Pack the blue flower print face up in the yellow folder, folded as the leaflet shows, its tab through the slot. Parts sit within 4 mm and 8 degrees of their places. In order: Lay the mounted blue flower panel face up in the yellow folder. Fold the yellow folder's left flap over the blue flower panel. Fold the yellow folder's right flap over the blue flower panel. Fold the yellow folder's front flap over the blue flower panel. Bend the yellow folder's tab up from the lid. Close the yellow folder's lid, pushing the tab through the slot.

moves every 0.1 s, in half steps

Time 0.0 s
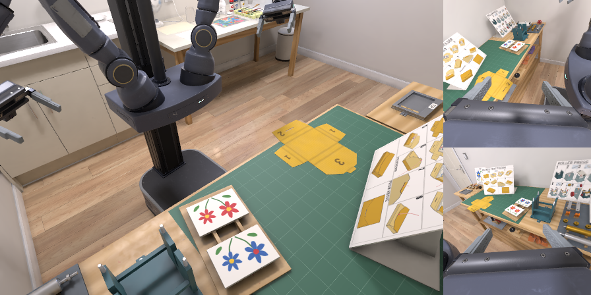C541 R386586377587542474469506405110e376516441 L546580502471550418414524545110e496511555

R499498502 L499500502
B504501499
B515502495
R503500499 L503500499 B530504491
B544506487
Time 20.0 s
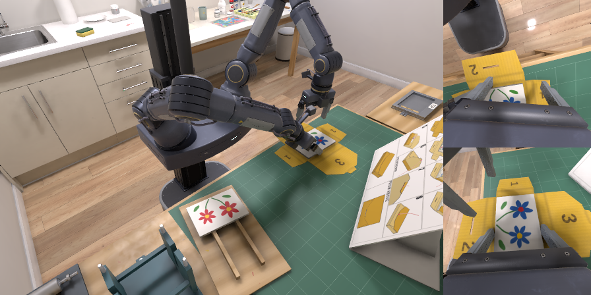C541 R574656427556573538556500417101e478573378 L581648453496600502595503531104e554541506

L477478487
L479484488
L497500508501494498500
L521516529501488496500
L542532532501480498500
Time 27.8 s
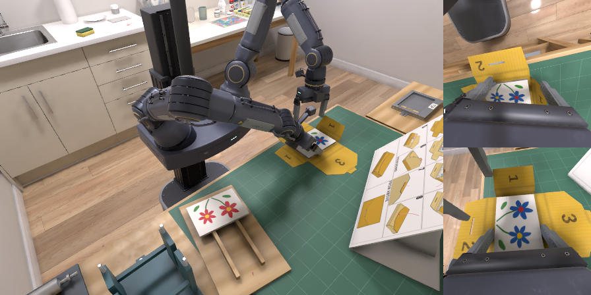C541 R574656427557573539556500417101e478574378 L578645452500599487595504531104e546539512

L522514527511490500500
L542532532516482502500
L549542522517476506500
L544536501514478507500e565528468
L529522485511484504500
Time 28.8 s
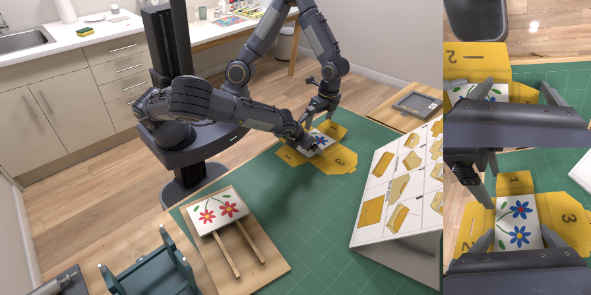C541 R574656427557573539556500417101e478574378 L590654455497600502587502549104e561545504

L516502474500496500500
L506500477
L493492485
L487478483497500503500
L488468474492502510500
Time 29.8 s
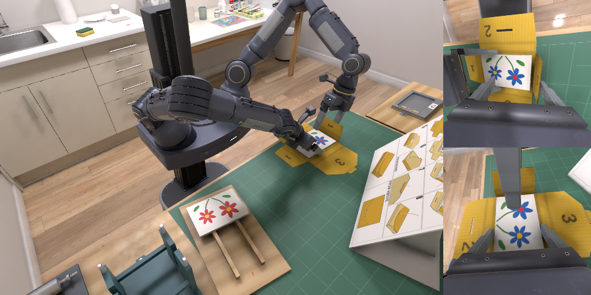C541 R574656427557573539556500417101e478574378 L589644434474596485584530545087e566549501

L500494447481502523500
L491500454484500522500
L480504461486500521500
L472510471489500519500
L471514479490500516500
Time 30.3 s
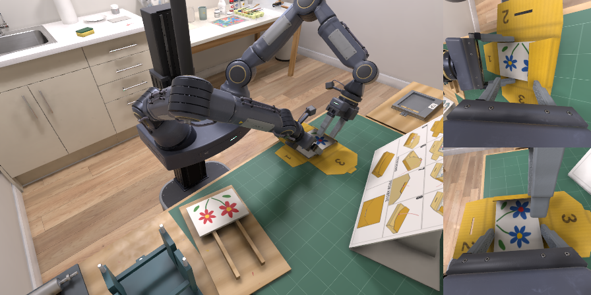C541 R574656427557573539556500417101e478574378 L585645424457587474577550540070e574555498

L479520488494500511500
L487520495
L494518500
L497512501
hold
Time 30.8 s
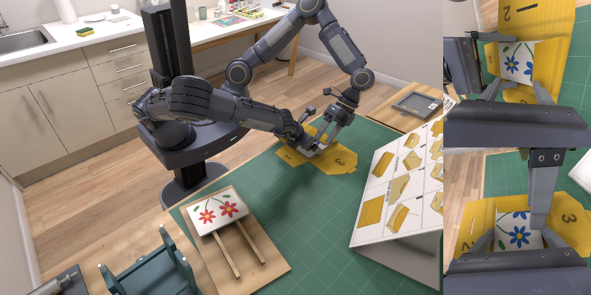C541 R574656427557573539556500417101e478574378 L583649423455585473575553539070e577558497

hold
hold
R495512502
R495502502496498505507
R495500502
hold
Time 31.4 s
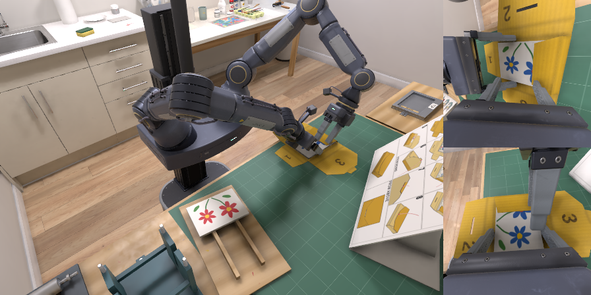C541 R574656427555574538557500418101e478573379 L583649423454585473575553539070e577558497

hold
hold
hold
hold
hold
R496498499
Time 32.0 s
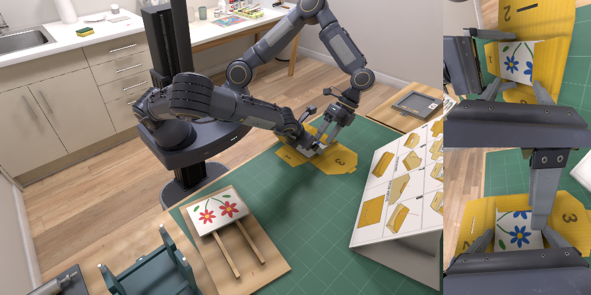C541 R573656427555574538557500418108e479572379 L583649423454585473575553539070e577558497

R483482489497500503500 L497508501
R467466480492500510500 L497512501
R460470475487500519500 L497512501
R460488475485502524500e489466524
R462498476482502527500e499472527
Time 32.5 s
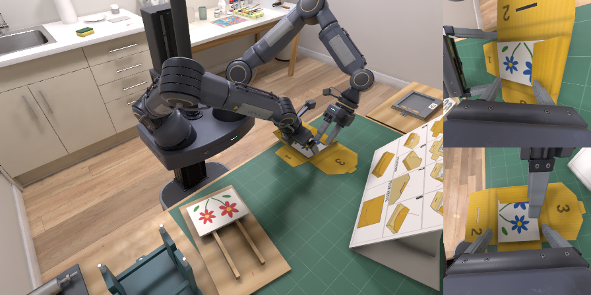C541 R566651422546583531557500418108e474565382 L583649423455585473575553539069e577558497

R462500476481500529500
R464502476481500529500
R464502476481502529500
R461502477479502529500
R461502477480500527500
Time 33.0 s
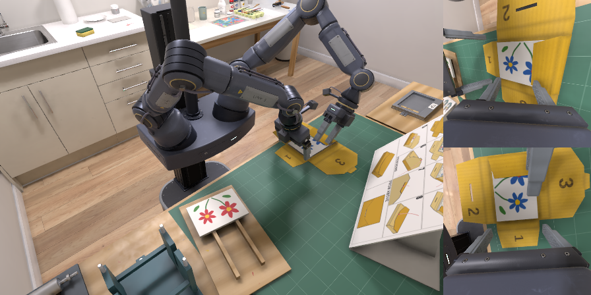C541 R556652416522596515556500417108e476559390 L583649423455585473575553539069e577558497

R461504477482500527500
R465506479482502527500
R468512482483502524500
R476514485487500519500
R483518489493500512500
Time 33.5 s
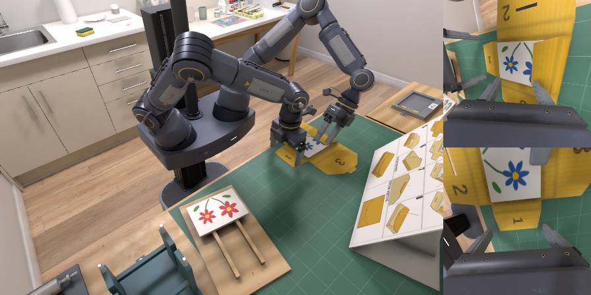C541 R548654411500600500555500416108e481558396 L583649423455585473575553539069e577558497

R492516497496500505500
R496512499
R498504499500500500500
R498500499
hold
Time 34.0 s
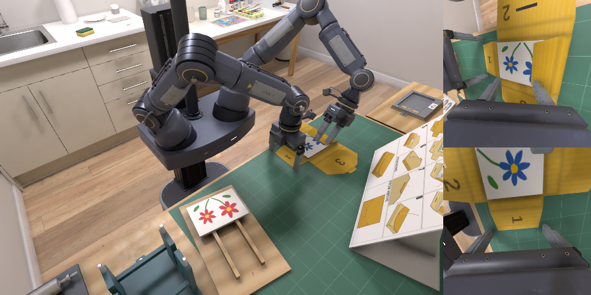C541 R547657410498600499555500416108e482559397 L583649423455585473575553539069e577558497

hold
hold
R500504500500498500496
R503510499500498500483
hold
R501502498
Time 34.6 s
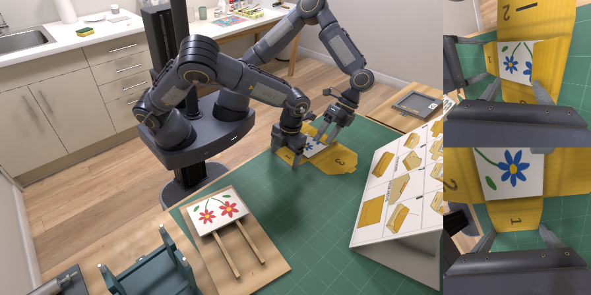C541 R548658410498600499556500417093e483559397 L583649423455585473575553539069e577558497

hold
hold
R497496501500500500497e498504493
R497490501
R499482502
R503474503
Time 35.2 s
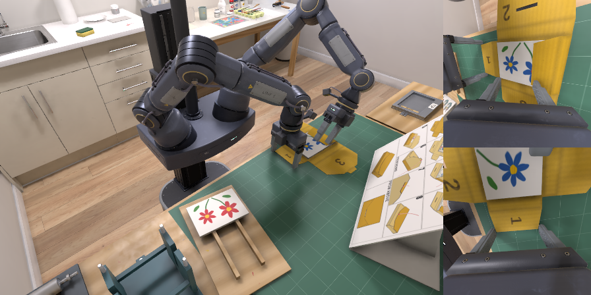C541 R548656410498600498555500417093e482559396 L583649423455585473575553539069e577558497

R508466507
R515462512
R522464516
R527468520
R530474522
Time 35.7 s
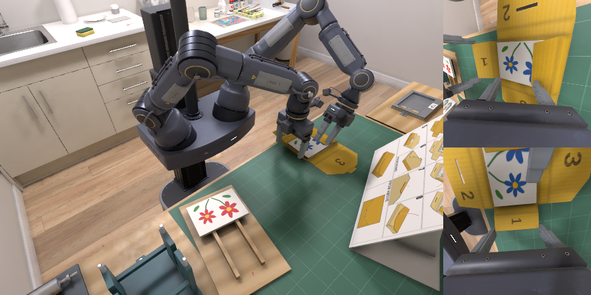C541 R553647413498600498555500417093e483558399 L583650423455585473575553539069e577558497

R530482524500498500512
R520490516
hold
R499500502501500498500
R492502497
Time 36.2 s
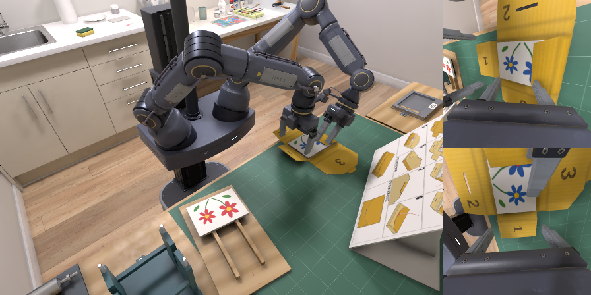C541 R556645415498600499556500417105e486559401 L583650423455585473575553539068e577558497

R469518480
R445536463501500498500e462492465
R445544463501500496500
R464542476503500497500
R483528489
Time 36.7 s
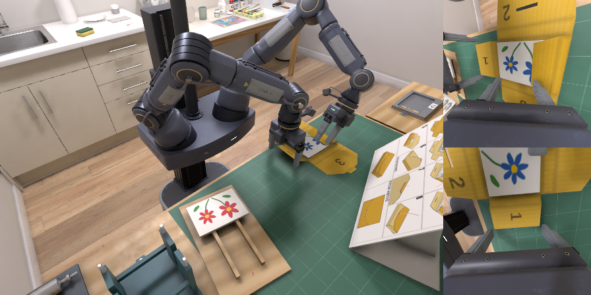C541 R546654409500600500556500417105e479557395 L583650423455585473575553539068e577558497

hold
R497500501
R497498501498500499463
hold
hold
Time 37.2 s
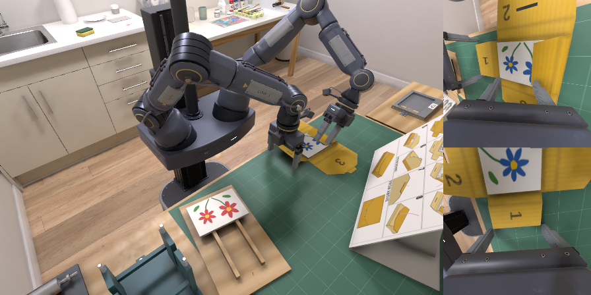C541 R546655408500600500556500417103e479557395 L583650423455585473575553539069e577558497

hold
hold
hold
hold
hold
R500498500503500499460
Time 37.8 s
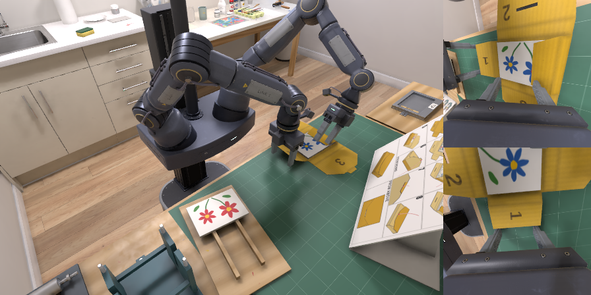C541 R546655409500600500556500417068e479557395 L583650423455585473575553539069e577558497

R503496503509500488460
R508492507515500478460
R511486510518500473500
R519480513522500470460
R523478519520500469460
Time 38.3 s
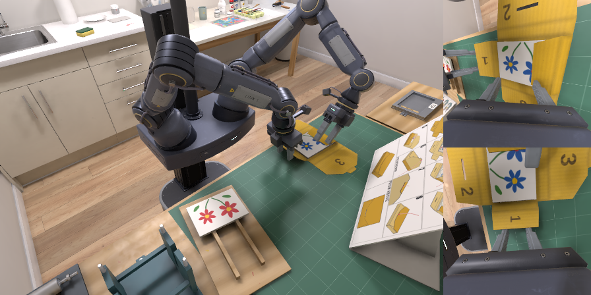C541 R549652411521597514556500417029e471556389 L583650423455585473575553539069e577558497

R527476525520500469463
R530480530519500471500
R529484532518500473500e482520468
R528488536520500473500e486524467
R525490537521500471500e490526469
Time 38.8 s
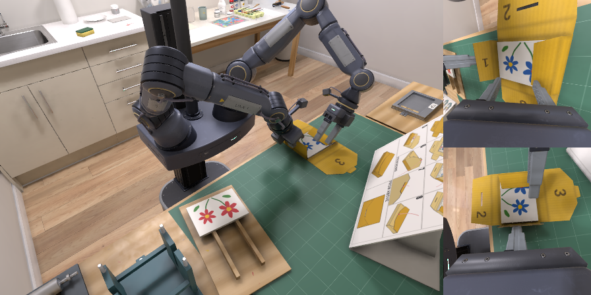C541 R557647419544584530556500417000e465559383 L583650423455585473575553539069e577558497

R529494538519500471500e496528469
R531498537519500471500
R538502535518500475500
R542506532515500476500
R534512525515500478500
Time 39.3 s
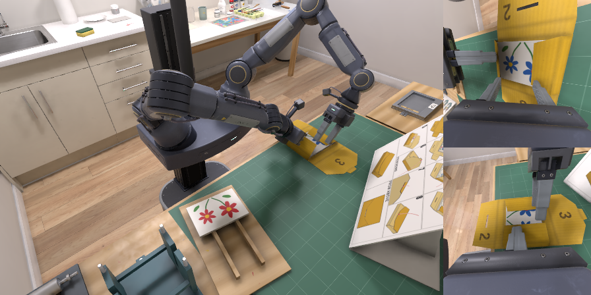C541 R566648428562566542556500417000e468569375 L583650423455585473575553539069e577558496

R518518515511500483500 L498510499501500498500
R506524506509500488500 L496512499509498488500
R502522505505500493500 L495514496515496478500
R499514502 L495516496517494470500
R497506501 L497516497518494468500
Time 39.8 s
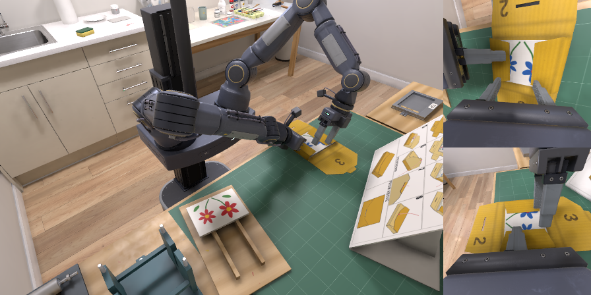C541 R568653429567559545556500417000e470578370 L582651422471594482582534547069e573554493

L497518497518496468500
L499518497518496468500
L498518499518496468500
L498516499514498473500
L497512501508500484500
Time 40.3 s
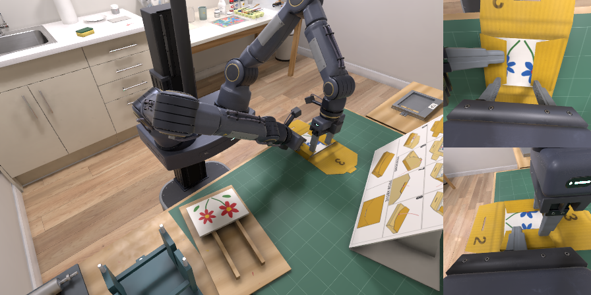C541 R568653429567559545556500417000e470578370 L582655421498600497585504552070e565549484

hold
L499506502
hold
R499498502
R494482504499500504500
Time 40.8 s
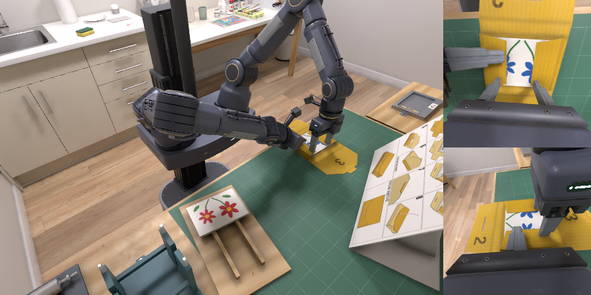C541 R568653429567559545556500417000e470578370 L582655421498600497585503552070e565549483

R488466510495500507500
R474464525488500517500 L499508502
R459478538482500525540 L499512502
R454488545480502531540
R454496545480504533540e512416613 L499512502501502498526
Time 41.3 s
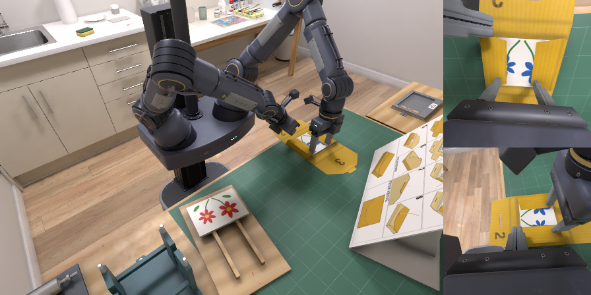C541 R560646437554576536555500416007e470558387 L582655421498600497585503552070e565549483

R457502548480502533540e516428619 L501512503
R460504551480502533531e517442623 L503510503
R465506549478502530500e518458619 L504514506
R464508553478502530500e519470618 L502512505502500501500
R466510554480502531500e521482612
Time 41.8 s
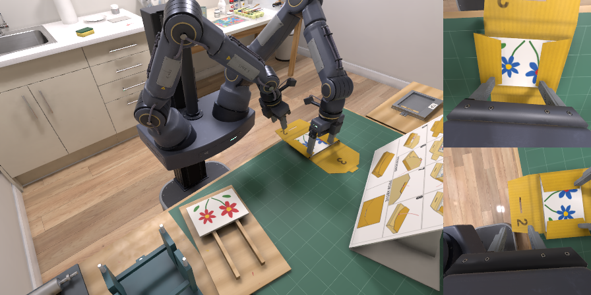C541 R549648450530594519553500415046e474544418 L582655421499600498586502551095e565549483

R466516554480502533500e524494611
R470518549480502533500e527506601
R474520542480502531500e530514592
R482524525482500527500e532520576
R491526514485500522500e531524562
